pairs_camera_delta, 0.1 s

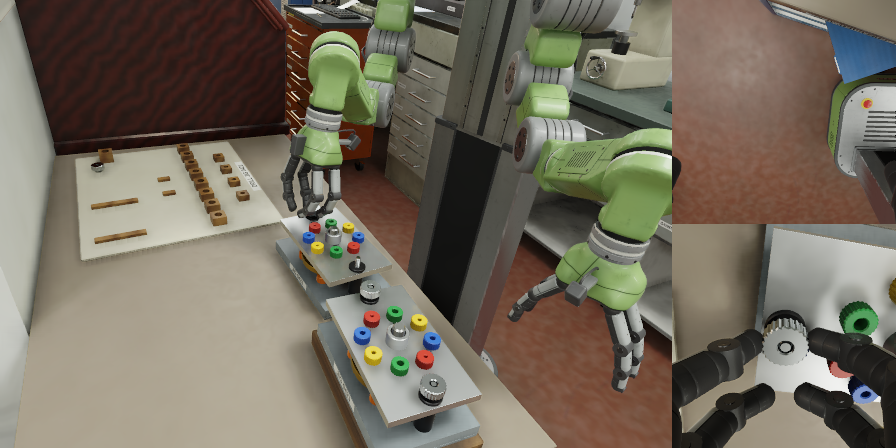R -55 -31 835, -21 88 42, 63 45 -64, 23, tips 19 -19 147, 18 21 146, -18 14 145, -18 -14 145. L 320 157 630, -7 84 54, -64 -45 63, 126, tips 18 74 147, 18 -74 147, -18 -74 147, -18 74 147. Base. Camera 520, 7 -84 -53

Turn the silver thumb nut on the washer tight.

R: position x=-4 y=-4 z=+5 rotation rx=-1.6 ry=+20.7 rz=+13.2 grip=-16 thumb thumb_x=+0 thumb_y=+17 thumb_z=-8 index index_x=+0 index_y=-27 index_z=-12 middle middle_x=+0 middle_y=-18 middle_z=-9 ring ring_x=+0 ring_y=+18 ring_z=-9 | L: position x=+0 y=+0 z=+0 | base forward=+0 left=+0 turn_left=+0.0
